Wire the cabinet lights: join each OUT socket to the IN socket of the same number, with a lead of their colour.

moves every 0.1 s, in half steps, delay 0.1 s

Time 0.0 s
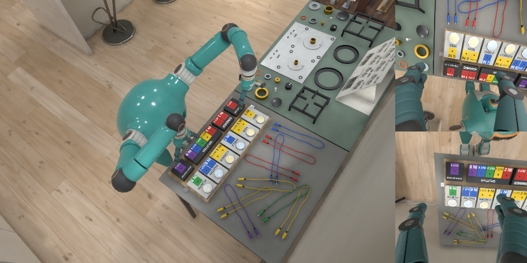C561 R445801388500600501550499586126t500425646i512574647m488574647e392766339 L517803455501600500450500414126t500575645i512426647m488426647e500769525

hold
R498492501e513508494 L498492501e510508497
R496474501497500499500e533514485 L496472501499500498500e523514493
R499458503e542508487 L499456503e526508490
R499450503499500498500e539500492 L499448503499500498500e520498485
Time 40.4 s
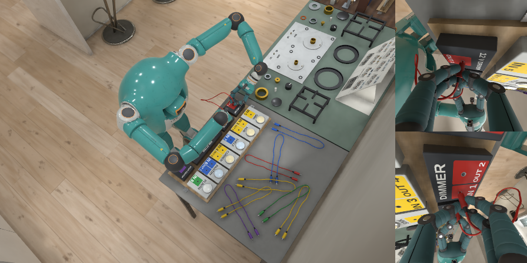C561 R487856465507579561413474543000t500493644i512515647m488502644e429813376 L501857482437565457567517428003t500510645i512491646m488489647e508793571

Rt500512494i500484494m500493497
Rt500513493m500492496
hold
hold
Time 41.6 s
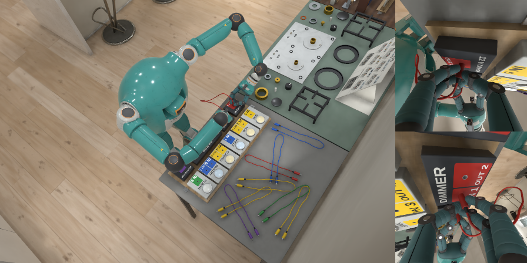C561 R487858465507579561413475543000t500494643i512515647m488501644e429814376 L500859482437565457567517428003t500509644i512491646m488488647e508793570

R501514502498500501500
Re502498499
hold
hold
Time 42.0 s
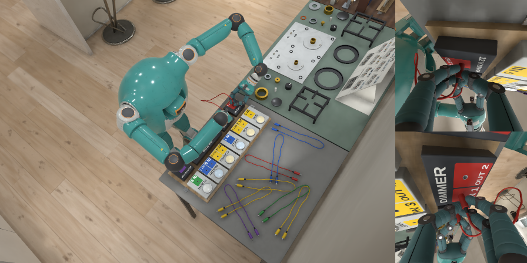C561 R487858465507579561413475543000t500494643i512515647m488501644e430814377 L500859482437565457567517428003t500509644i512491646m488488647e508794570

hold
R499504498 L500506500
R499498498 L501496502
R499496498 L501496502
L500496500
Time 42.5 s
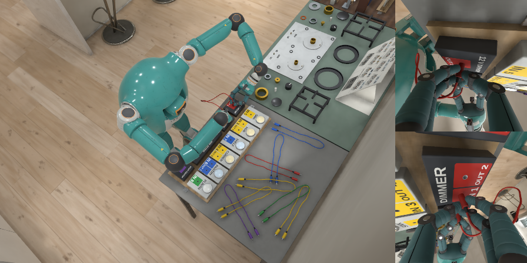C561 R487858465507579560413474543000t500494643i512515647m488501644e430813376 L501859482437565457567518428003t500509644i512491646m488488647e508793571

Rt500507497i500487495m500497498
Rt500509496i500486495m500495498
Rt500511495i500485494m500494497
Rt500513494i500483494m500493497
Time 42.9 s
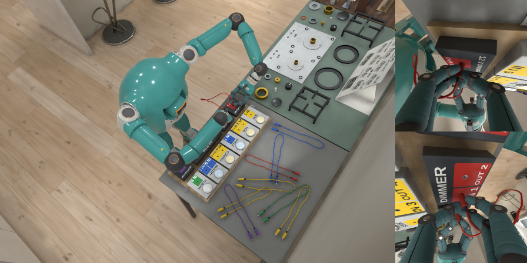C561 R487858465507579560413475543000t500493643i512515647m488501644e430813376 L501858482438566457567517428003t500509644i512491646m488488647e508793571

hold
Ri500483493
Rm500492496
R500500500t500509495i500485494m500496497 Lt500488494i500509496m500512495
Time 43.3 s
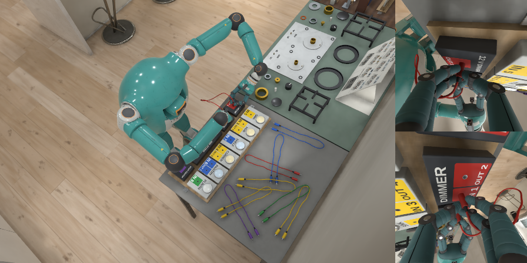C561 R487858465507579560413475543000t500494644i512515648m488501644e430813376 L501858482438566457567517428003t500509644i512491646m488489647e508793571

Rt500498499i500495497m500507501 Lt500499498i500500498m500502497
Rt500487501i500504498m500518502 L500500500t500510500i500490500m500493499
Rt500484502i500507499m500520503 Lt500513501i500487501m500490500
Rt500486502i500507500m500516502 Lt500513502i500487502m500489501
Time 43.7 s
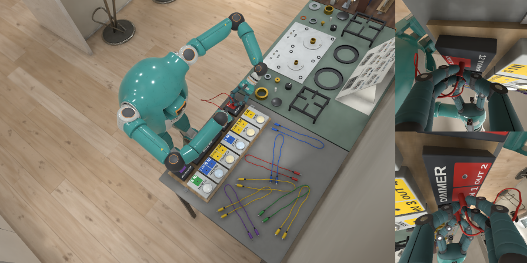C561 R487858465507579560413475543011t500486644i512517646m488511646e430813376 L501858482438565457567517428012t500514644i512486645m488485646e508793571

R500504500t500493501m500508500 Lt500506501i500494501m500494500
Rt500498500i500501500m500503500 Lm500498500
hold
hold
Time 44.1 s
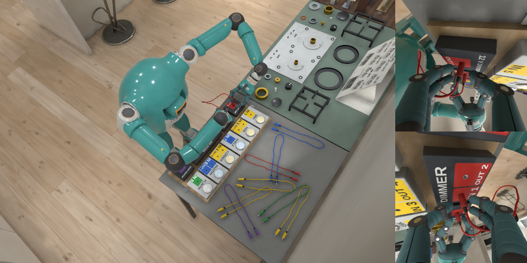C561 R488858465507579560413475543028t500477645i512522647m488522647e430813376 L501858482437565457567517428029t500523646i512478647m488478646e508793571

hold
hold
L500500500
R499484492 L506484505
R498460480 L516458512
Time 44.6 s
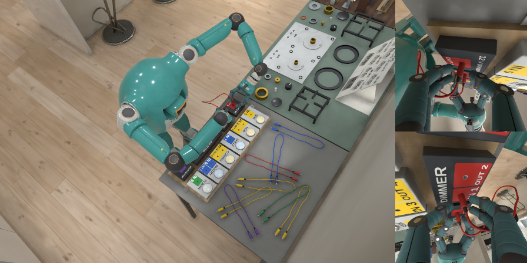C561 R487858465507579560413475543028t500477645i512522647m488522647e430813376 L501858482437565458567517428028t500523646i512478647m488478647e508793571

R496430468 L528430516
R496408459e483448478 L536408520
R507394456e487440485 L540396513
R520392458e497442499 L541392496
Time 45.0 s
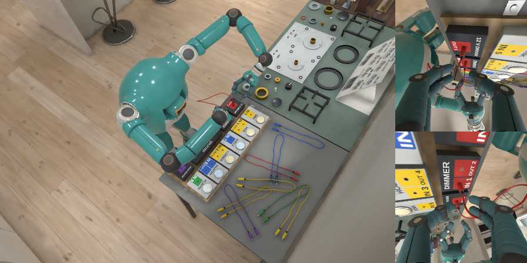C561 R487841457507579560413475543028t500477645i512522647m488523647e427806373 L507841486438566457567517428028t500523646i512478647m488478647e505788573

R525408467e504452507 L537408484
R522430476e507464510 L529430485
R515458487 L516458491
R507482496 L505482496
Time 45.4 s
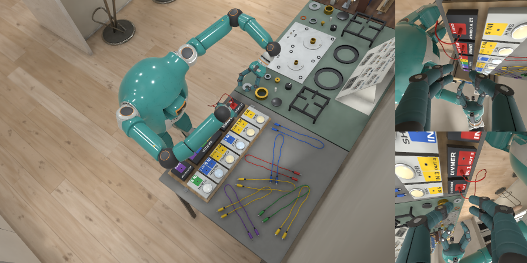C561 R492822450507579561413475543028t500477645i512522647m488523647e428794374 L515822483438566458567517428028t500523646i512478647m488478647e507785569

hold
hold
hold
B501500499
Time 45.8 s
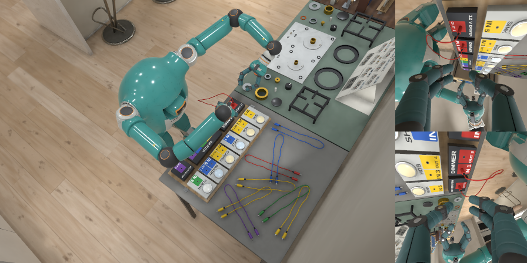C561 R492821450507579561413475543028t500477645i512522647m488523647e428794374 L515822483438565457567517428028t500523646i512478647m488478647e507785569

B509501491
B523502476
B538503461
B549503450
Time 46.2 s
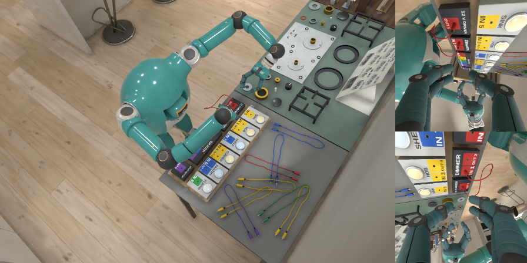C561 R495821443510580560415475547028t500477645i512522647m488523647e428794370 L519821475436566460564517425028t500523646i512478647m488478647e514785563

B555504445
B553504446
B546503453
B534502464
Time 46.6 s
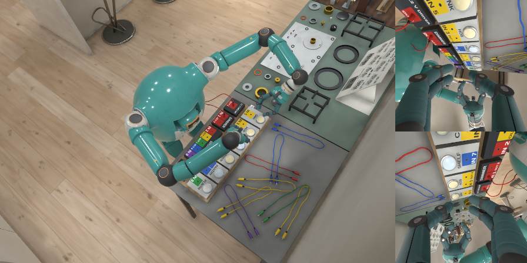C561 R507822413519579558424474560028t500477645i512522647m488523647e427794354 L536822440430565472551518416028t500523646i512478647m488478647e543786530

B518501480
hold
L494496508497500499500
hold
